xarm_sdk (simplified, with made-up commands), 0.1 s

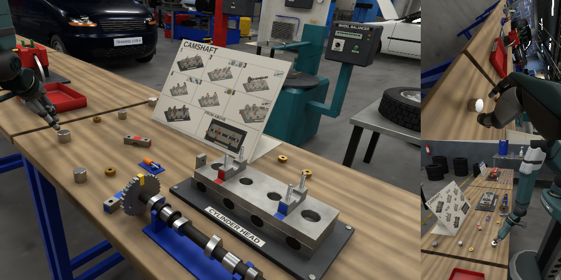R 460 215 918, 39 -22 -89, 49 87 0, 27, tips 15 18 124, 15 76 125, 6 44 74. Base. Camera 58 -560 1279, 75 48 -45, 57 -82 7
arm.set_servo_cartesian([459.8, 214.8, 917.8, -179.9, 26.8, 150.5])
arm.set_gripper_position(241)
arm.move_thumb(15.2, 17.8, 124.2)
arm.move_index(15.2, 76.3, 125.5)
arm.move_middle(6.3, 43.7, 74.5)
base.move(0.0, 0.0, 0.0)

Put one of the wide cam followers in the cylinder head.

arm.set_servo_cartesian([465.7, 217.1, 906.2, -179.9, 26.8, 150.4])
arm.move_thumb(15.4, 17.4, 124.3)
arm.move_index(15.2, 76.5, 125.5)
arm.move_middle(6.3, 43.8, 74.6)
